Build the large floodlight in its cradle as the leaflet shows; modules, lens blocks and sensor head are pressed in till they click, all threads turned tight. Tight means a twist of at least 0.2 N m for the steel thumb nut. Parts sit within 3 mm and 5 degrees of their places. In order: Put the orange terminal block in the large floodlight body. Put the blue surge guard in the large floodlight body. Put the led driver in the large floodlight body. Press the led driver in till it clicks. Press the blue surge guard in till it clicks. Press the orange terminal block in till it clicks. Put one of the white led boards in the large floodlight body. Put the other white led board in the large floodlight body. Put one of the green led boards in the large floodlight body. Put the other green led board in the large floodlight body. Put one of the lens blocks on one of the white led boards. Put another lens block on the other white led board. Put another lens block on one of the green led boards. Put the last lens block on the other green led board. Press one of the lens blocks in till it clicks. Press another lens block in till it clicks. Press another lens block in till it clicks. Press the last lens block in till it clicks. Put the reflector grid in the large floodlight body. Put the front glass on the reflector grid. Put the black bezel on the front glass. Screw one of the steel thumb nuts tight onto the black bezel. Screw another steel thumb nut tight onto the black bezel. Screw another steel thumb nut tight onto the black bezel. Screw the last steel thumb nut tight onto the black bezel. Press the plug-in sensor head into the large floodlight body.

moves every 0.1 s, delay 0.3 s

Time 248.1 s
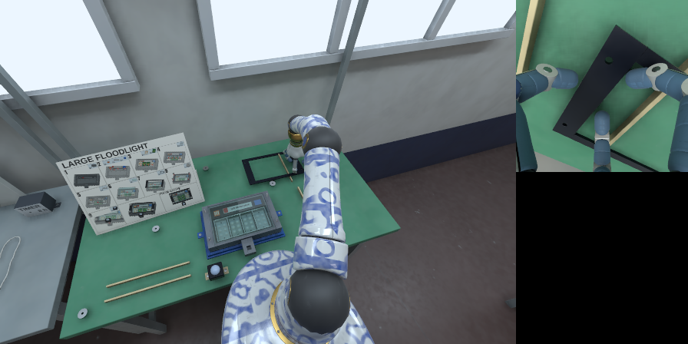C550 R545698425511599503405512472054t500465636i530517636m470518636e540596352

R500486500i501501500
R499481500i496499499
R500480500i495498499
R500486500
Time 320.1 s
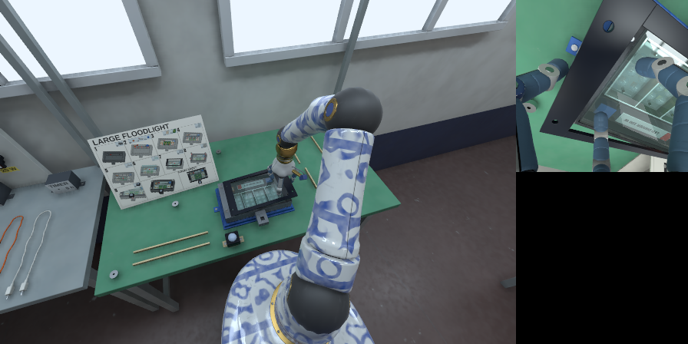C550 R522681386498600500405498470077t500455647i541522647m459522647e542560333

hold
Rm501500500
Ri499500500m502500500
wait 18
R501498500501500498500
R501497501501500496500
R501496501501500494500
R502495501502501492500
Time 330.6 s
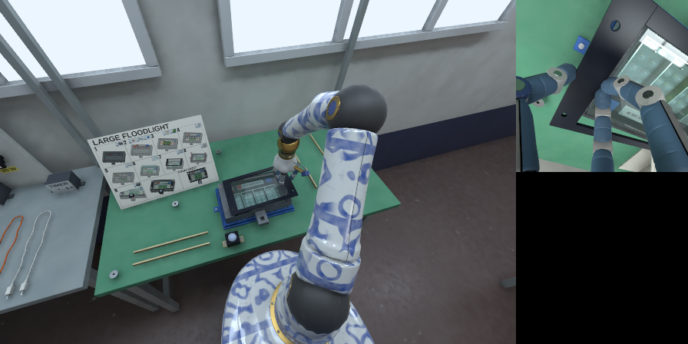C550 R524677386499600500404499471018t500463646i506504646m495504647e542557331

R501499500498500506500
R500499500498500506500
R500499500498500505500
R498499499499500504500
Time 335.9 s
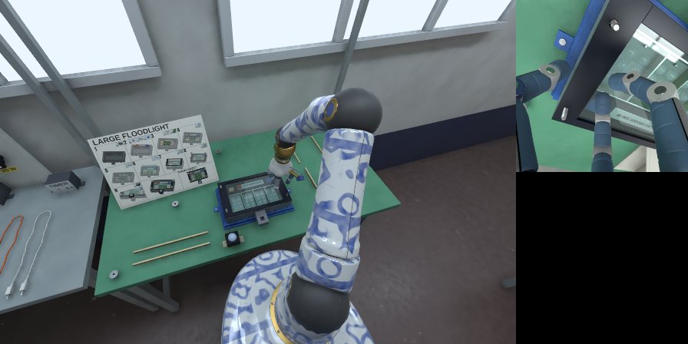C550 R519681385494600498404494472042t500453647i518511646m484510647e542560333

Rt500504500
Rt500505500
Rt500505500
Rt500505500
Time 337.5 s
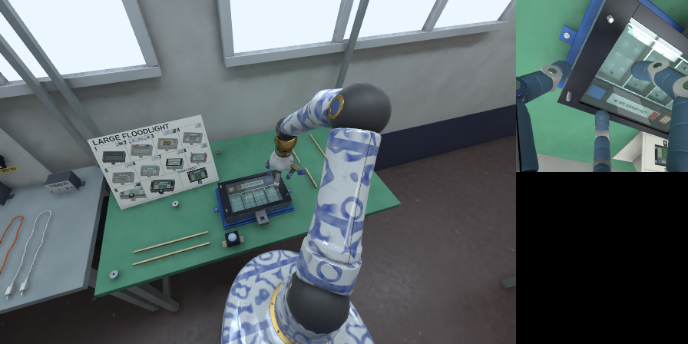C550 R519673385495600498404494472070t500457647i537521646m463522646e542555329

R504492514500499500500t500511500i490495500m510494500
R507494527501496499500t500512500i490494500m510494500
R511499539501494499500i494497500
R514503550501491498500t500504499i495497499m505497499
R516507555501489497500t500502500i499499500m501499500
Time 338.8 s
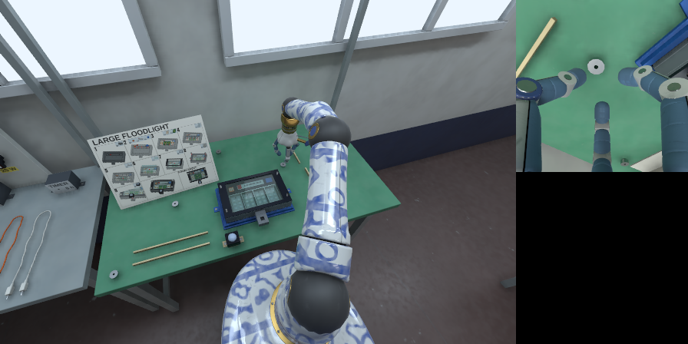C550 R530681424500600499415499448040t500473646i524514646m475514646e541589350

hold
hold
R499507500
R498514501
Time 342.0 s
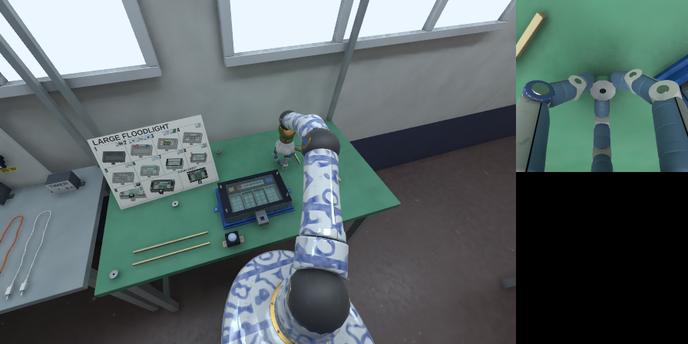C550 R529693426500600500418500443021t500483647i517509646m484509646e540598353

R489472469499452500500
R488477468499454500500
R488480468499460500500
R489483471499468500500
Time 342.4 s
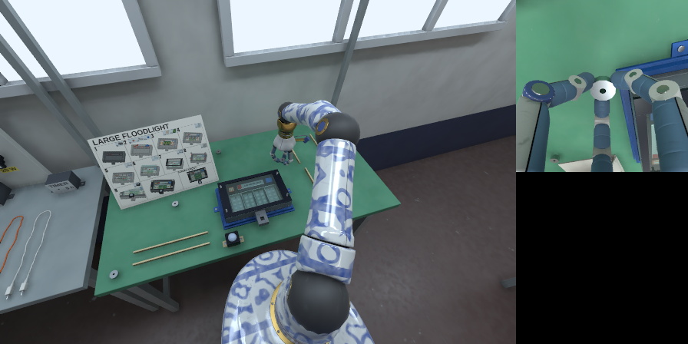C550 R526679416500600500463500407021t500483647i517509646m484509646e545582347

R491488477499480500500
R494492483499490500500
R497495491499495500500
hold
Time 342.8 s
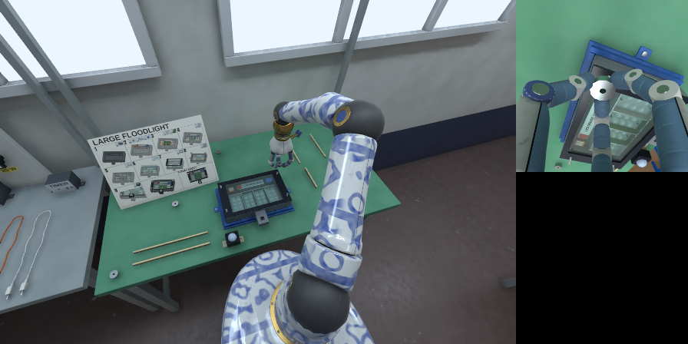C550 R521671403500600501517501401021t500483647i517509646m484509646e549569339

hold
hold
R499505500499489501500e507508504
R499511501499477501500e517518507
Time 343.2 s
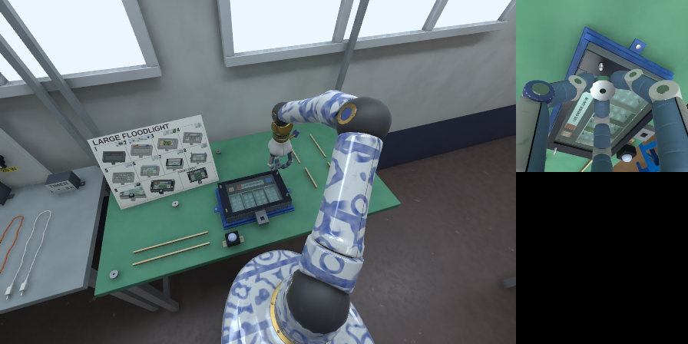C550 R520669400500600500523500403021t500483647i517509646m484509646e550566336

R498515500498472500500e535539510
R499514500499475500500e548560510
R501511502e535548505
R501508501501497500500e515524502
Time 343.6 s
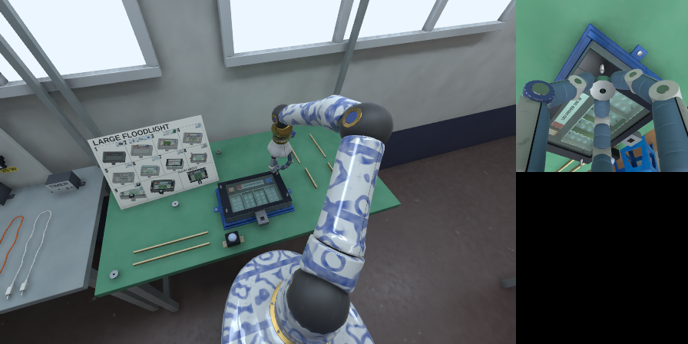C550 R519672400500600499545499411021t500483647i517509646m484509646e553570337

R499506499
R500504499
R500502500
hold
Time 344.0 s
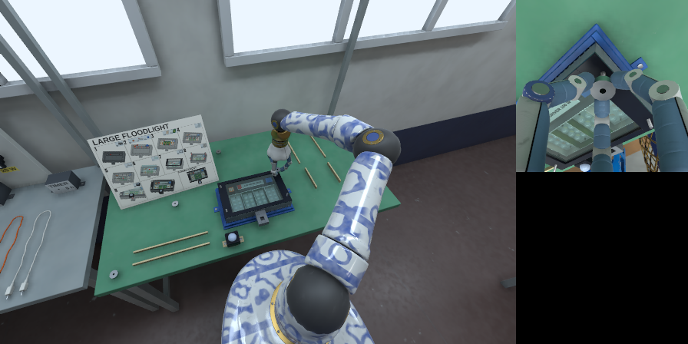C550 R519676400500600499559499419021t500483647i517509646m484509646e567588340

hold
hold
R500502500
R500504500
R500506500
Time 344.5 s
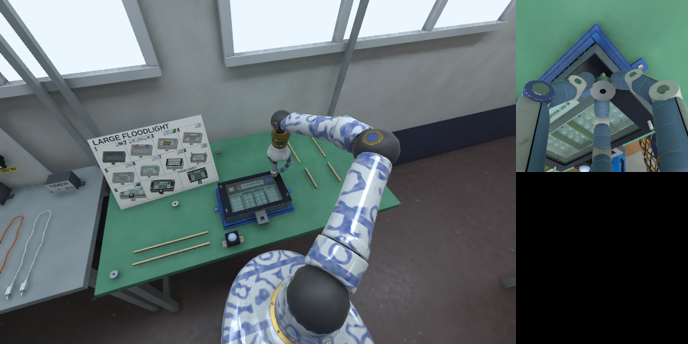C550 R519677400500600499559499419021t500483647i517509646m484509646e567588341

R500500500
hold
hold
hold
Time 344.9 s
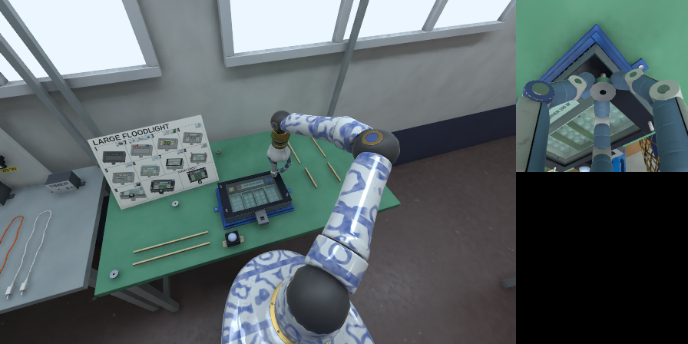C550 R519677401500600500559500419021t500483646i517509646m484509646e567589341

hold
hold
R501501501500500501500
R501502501
R500502501
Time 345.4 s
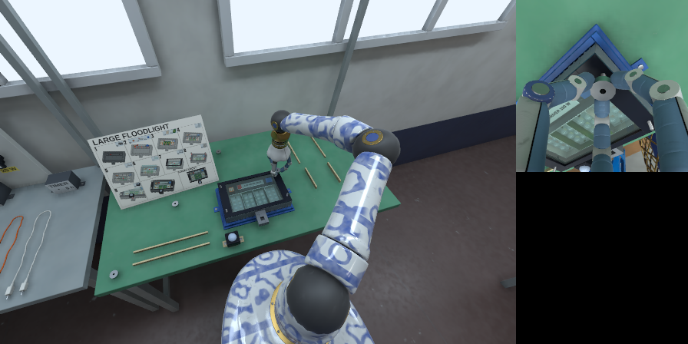C550 R519677400500600499559499419021t500483647i517509646m484509646e567588341

R498501499
hold
R499499498i488495495m510494495
R500499497
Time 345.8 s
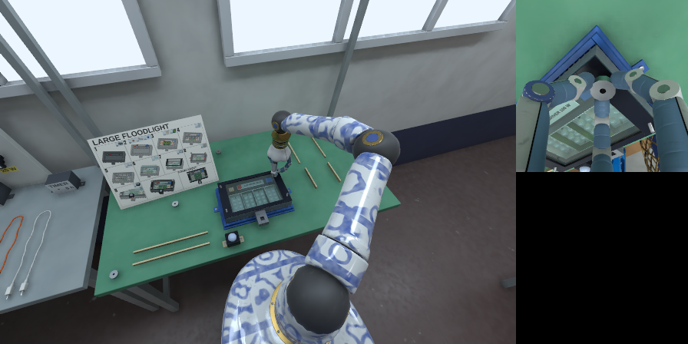C550 R519677401499600499559500419021t500483647i517509646m484509646e567589341

R501500498
R502500499
hold
R501499500
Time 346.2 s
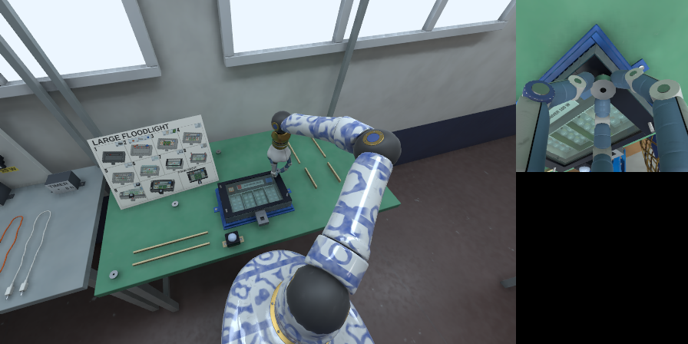C550 R519677400499600500559500419021t500483647i518509646m485509646e567588340

R501499501
R500500500
R499500499
hold
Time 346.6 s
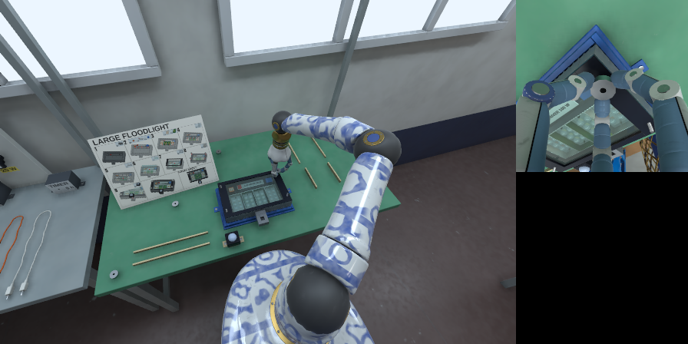C550 R520677400499600500559500419021t500483647i517509646m484509646e568589340

hold
R500501499
R499503499500500499500
R499505499
R499506499
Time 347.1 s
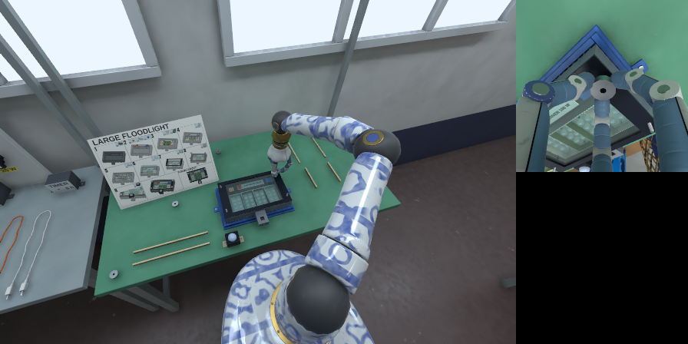C550 R519677400499600499559500419021t500483647i517509646m484509646e567589340

R500505499
R500499500
R500499499
hold
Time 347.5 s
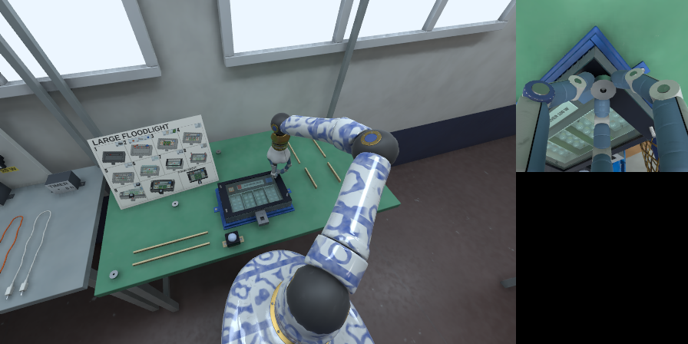C550 R519679400500600500559500419021t500483647i518509646m485509646e567589341

hold
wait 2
R499500499500504500500
R499500499500524500500
R500499499500546499500t501510495m509495496
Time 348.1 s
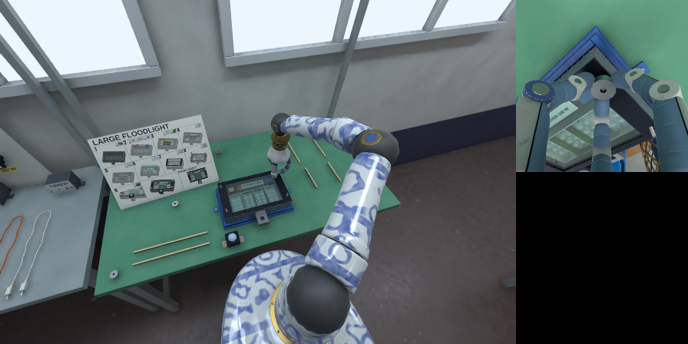C550 R519679400500600500559500419021t500483647i518509647m485509646e567589341

R500499499500556499500e493490500
R500499499500558500500i486495494m508495496
R500499499501559500500
R499499499500559499500
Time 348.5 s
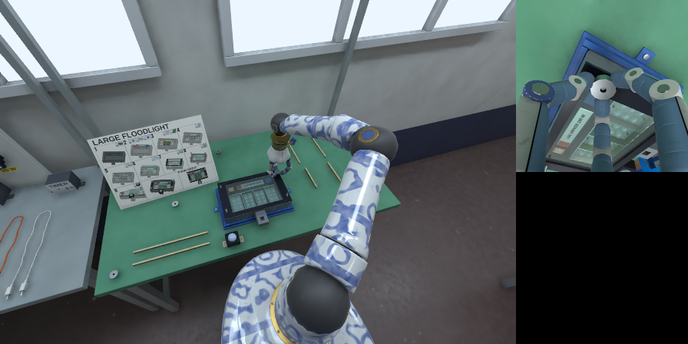C550 R519679400501600499517499401021t500482647i518508647m485509646e565587341

R499499499500559499500e490489499
R499499499501559500500
R499499499501559500500
R499499499500558500500
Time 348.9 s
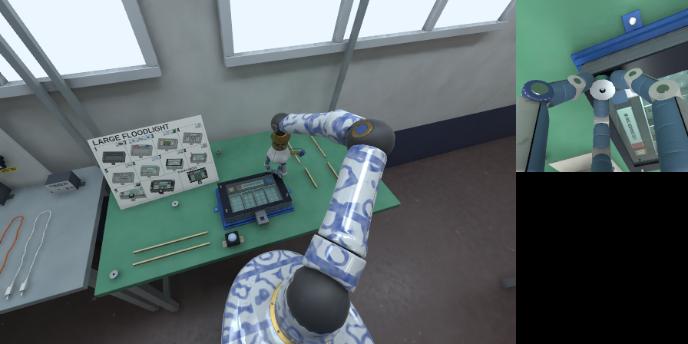C550 R519680401500600499435500424021t500482647i517508646m484508646e561582341

R499498499500559500500e487489500
R498498499500559500500
R498498500501558500500
R498498500501558500500
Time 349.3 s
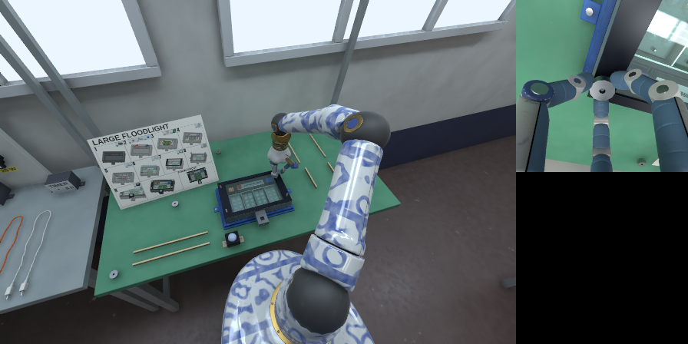C550 R520680400500600499400500501021t500482647i516509646m483508646e556577340

R498498500501559500500e485491499
R498498501500559500500i489494495m511496496
R498498501500558500500
R498498501501559500500
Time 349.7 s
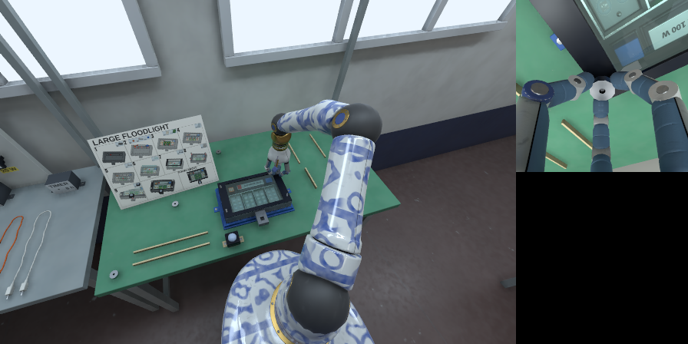C550 R520680400500600499436501577021t500482646i516509646m483508646e550572340

R498497501501559500500
R499497501501559500500e484493499
R499497502501559500500
R499497502501559500500
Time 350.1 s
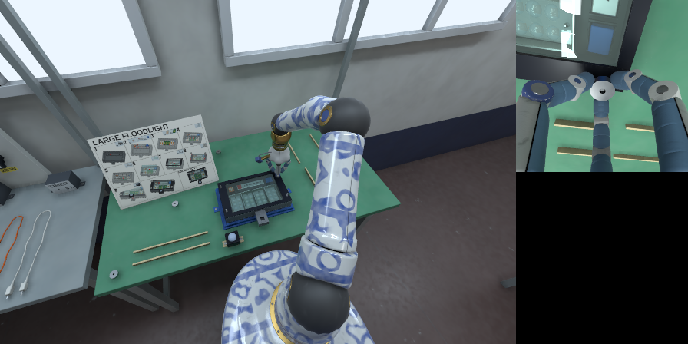C550 R520680400500600499518501598021t500483646i516509647m483509647e543568340

R499497502501558500500
R499497502501558500500i488494494m512496495
R499497502501558500500e484496498
R500497502501559500500
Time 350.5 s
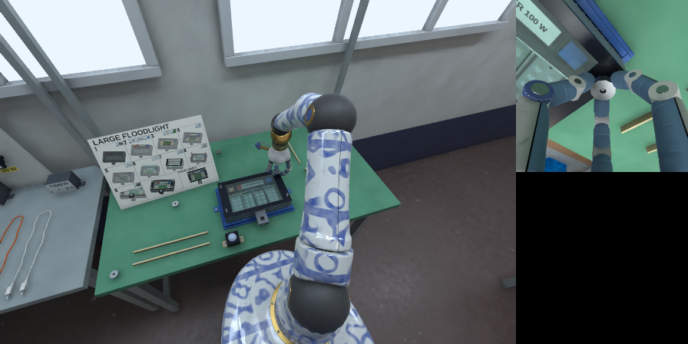C550 R519680400500600499587501549021t500483646i516509647m483509647e535566339

R500497502501558500500
R500497501501558499500
R500497501501558499500
R500497501501558500500
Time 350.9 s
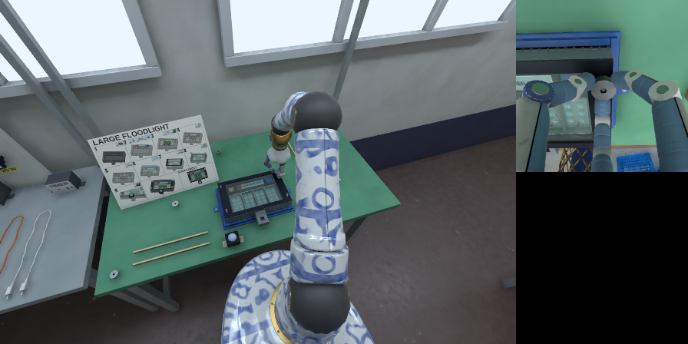C550 R519680400500600499593500464021t500483646i517509647m484510647e528565339

R500497500501557500500t501508496m511493494e471502497
R499497500501554500500e460506496
R499496501501533500500
R499496501500511500500
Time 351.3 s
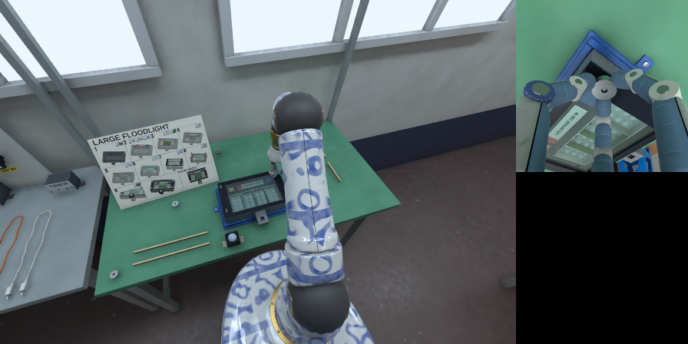C550 R519680400500600499532499405021t500484646i517510647m484511647e519565338

Rt501508496i485494492m509494495
hold
R500499499500500500500
Rt501508497i486494493
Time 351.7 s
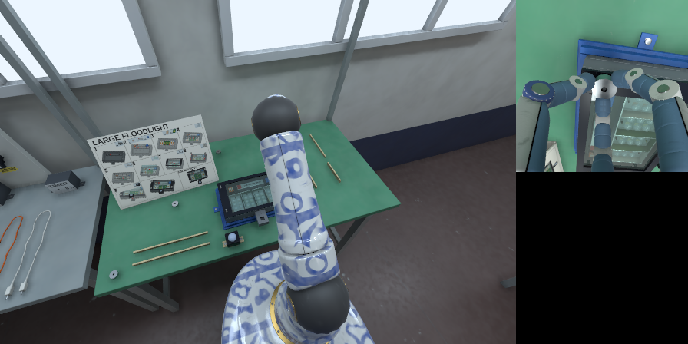C550 R519680400500600499491499400021t500484646i518509647m485510647e508567338

hold
hold
R500499500
hold
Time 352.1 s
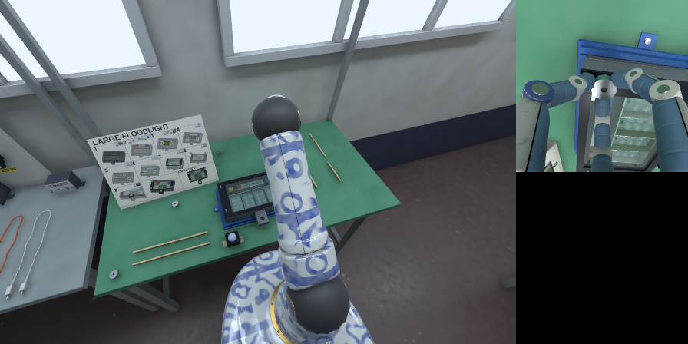C550 R519681400500600499492499400021t500484646i518509647m485510646e509567338

hold
hold
R500500500
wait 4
R500499499500511499500t501504498i492497496m505497497e479506498
R500498499500521499500t500501500i499500500m501500500e456517496
R499498499500525500500t500499500i501500500m500501500e444530495
R500497498500526500500t500499500i501501500m499501500e437549494
R498496500501504500500t500499499i502501500m498501500e451546495
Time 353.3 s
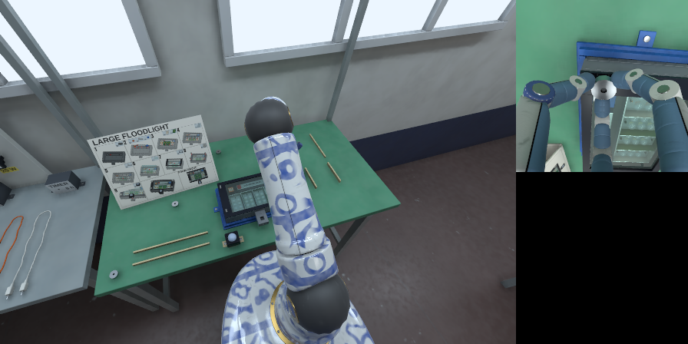C550 R519681400500600499480499402021t500483647i518510647m484510646e505568338

R497497502501469500500t500499499i503502500m498501500e481519497
R500499501500448499500t500495499i504503499m496502500
R501500500500443499500i503502499
R500500500500442499500t500496500m497501500
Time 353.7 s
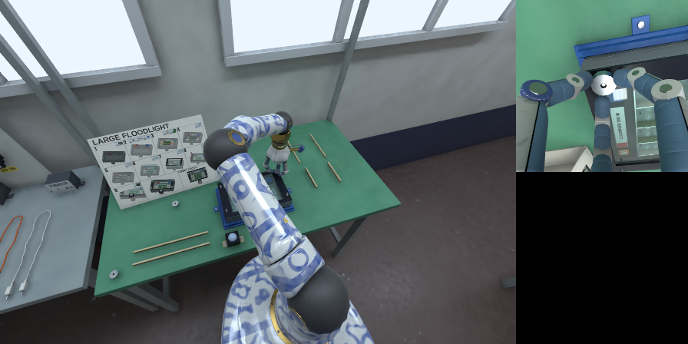C550 R520680400500600499466499406026t500481647i521511648m483511647e482585335

R501500499499442499500i499500500e510489501
R501500500499443499500
R500500500499442500500
R501499500499442500500
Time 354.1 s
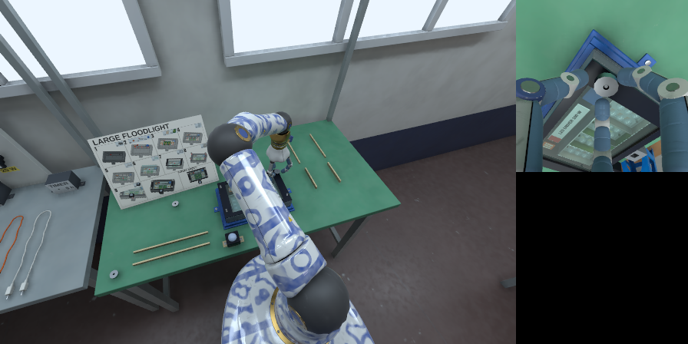C550 R519680400500600500549499413035t500475646i524513647m479512647e485581336

R501499499500443500500e512490500
R500500500500443500500
R500500500500442499500
R501500500499442499500
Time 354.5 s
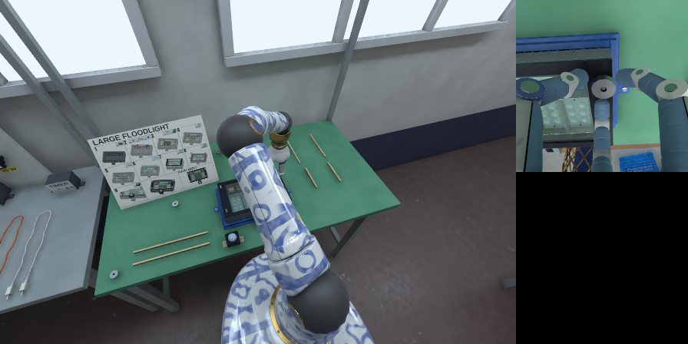C550 R519680400500600499598500482034t500475646i522513647m478512647e490576336

R501500500499443500500
R500500500499444500500
R501499500500443500500
R500500499500442500500e515493501
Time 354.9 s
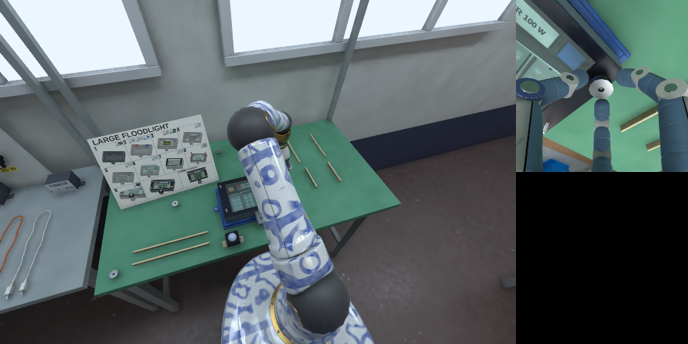C550 R519680400501600499577500564034t500475646i522513647m478512647e496571337

R500500499499443500500
R500500500499443499500
R501499501500443499500
R500500500499443500500
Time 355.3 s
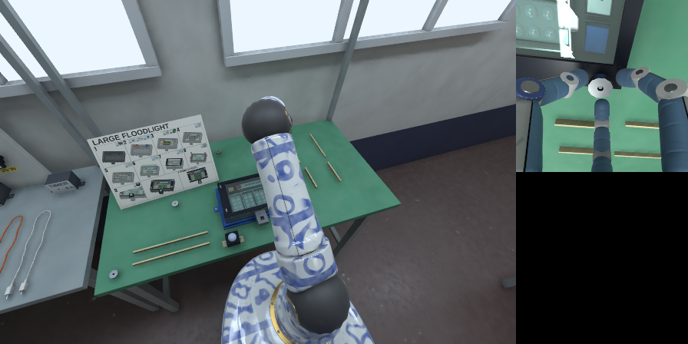C550 R519680400500600500500500600034t500475646i522513647m478512647e504568337

R500500499499443500500
R501500500499443500500
R501500499499443500500e515498501
R500500499500443500500
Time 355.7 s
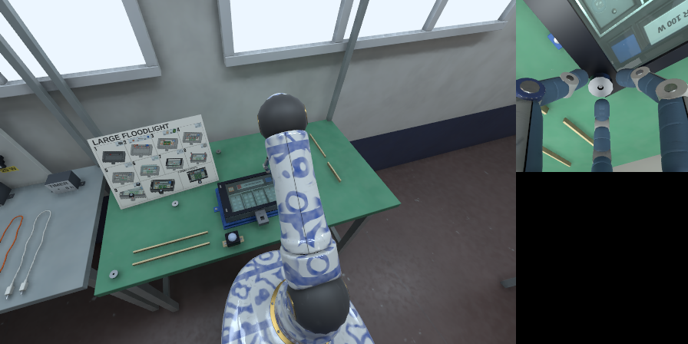C550 R519679400500600499424501564034t500475646i522513647m478512647e511565338

R500500499500443500500
R501500500500443500500
R500500501499442500500
R499500500499443500500
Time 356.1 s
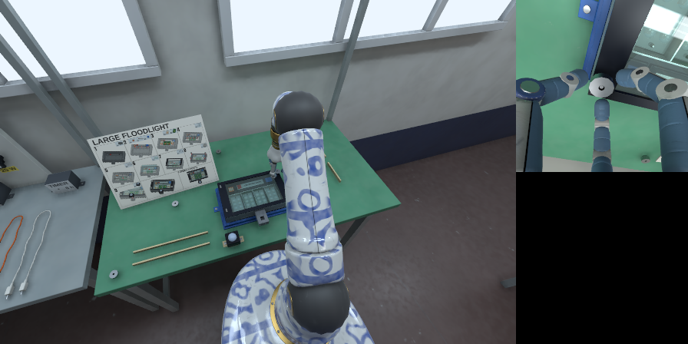C550 R519679400500600499401500483034t500475646i522513647m478512647e519564338

R500501499500443500500
R501501499500457500500
R500500500500481500500
R500500500500496500500
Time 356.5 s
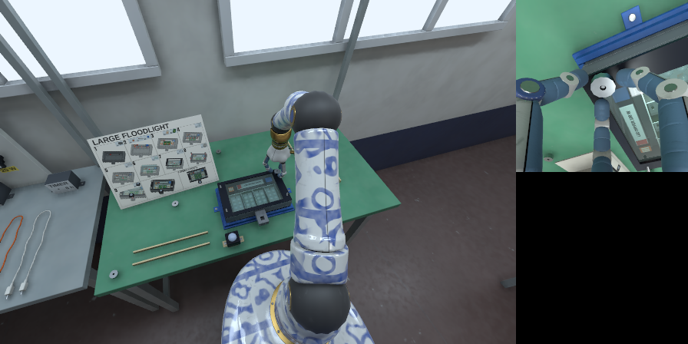C550 R519679400500600499449499414034t500475646i522513647m478512647e527565339

hold
Rm501500500
R500501499500485500500t500504500i496497500m505497500
R500503498499461500500e524506502
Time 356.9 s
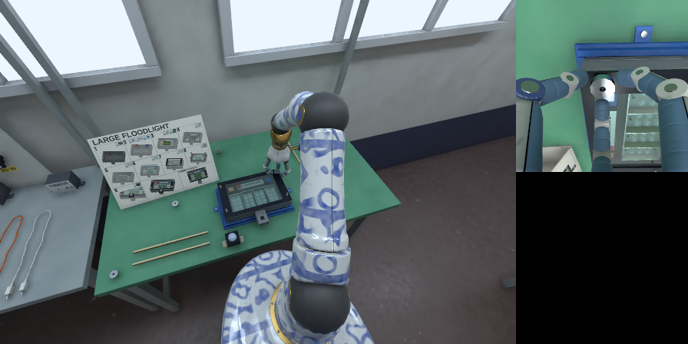C550 R519679400500600499476499403034t500475646i522513647m478512647e531565339

R502503499499455500500t500504500i496497500m505497500e536510503
R502501500500464500500t500499500i495498500m505497500e539514502
R499502498499471500500t500499500i495498500m505497500
R498503497498473501500i495498500m501500499
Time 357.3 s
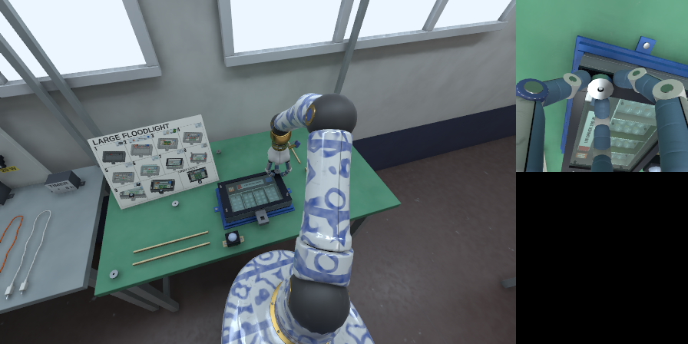C550 R519680400500600499512499401027t500478646i519511647m482510647e535566339

R500502499499477501500t500504499i496498498m503499499e563555502
R502501501501488501500t500507498i491495495m508496496e540541501
R500501501501504500500t500511496i488491492m513493493
R499500500500529499500t500511495i489491493m514492492
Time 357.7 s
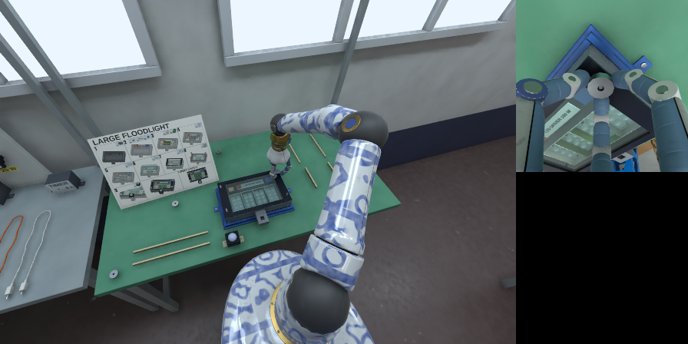C550 R519680400500600498554498416023t500477647i516510648m485508647e555577341

R500500500500549500500e493492500
R500500500500557500500m511492493
R501499500500558500500t500510496
R502499501500558499500
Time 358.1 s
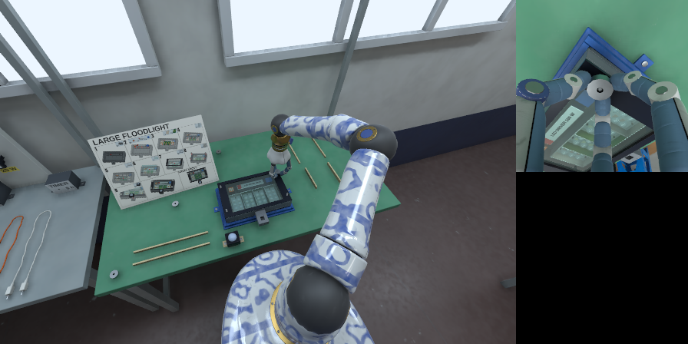C550 R520680400500600499534499406020t500479646i514510646m487508646e564586341

R502499500500559499500
R502499500501559499500
R502499500501559499500i491490494m512491493
R502499499500558499500
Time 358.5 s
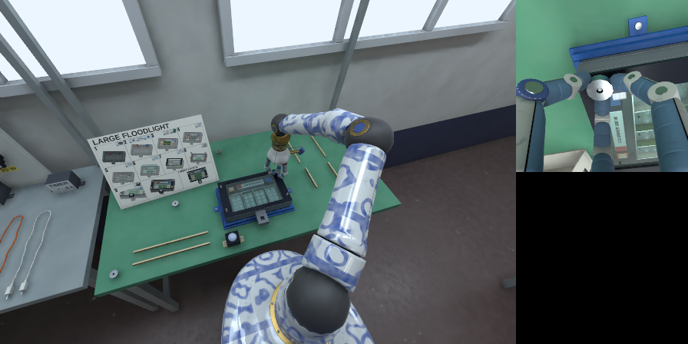C550 R519680400500600499451499413020t500479646i514510646m487508646e560581341

R502499499500559500500
R503498499500559500500
R503498498500558500500e486490499
R502498498500558499500
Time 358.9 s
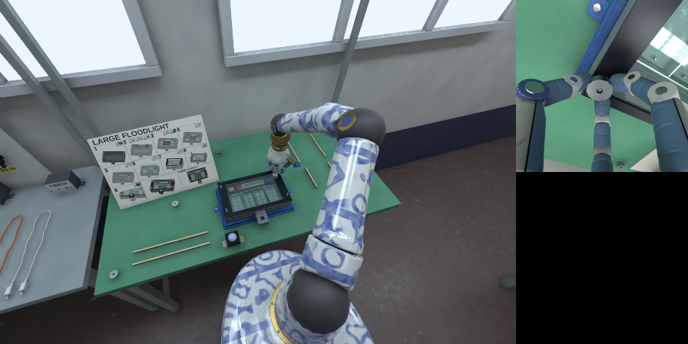C550 R519680400500600500401500483020t500479646i514510646m487508646e553575340

R502498498500558499500
R501498498500558500500
R501498498500559500500e485492498
R500498498500558500500
